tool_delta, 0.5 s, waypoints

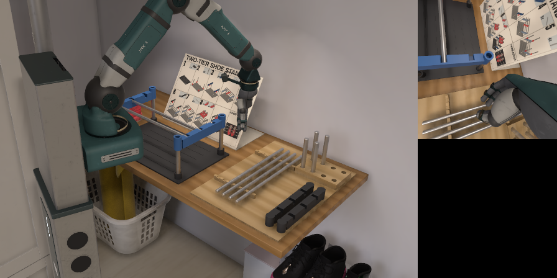R 131 746 1452, -4 80 -60, 5 60 80, 18, tips 15 30 124, 24 63 125, 6 64 125. Base. Camera 929, 1 48 88, 100 -2 0

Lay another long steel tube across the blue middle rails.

R477511529500458444499t500500500i500500500m500500500 B500500500
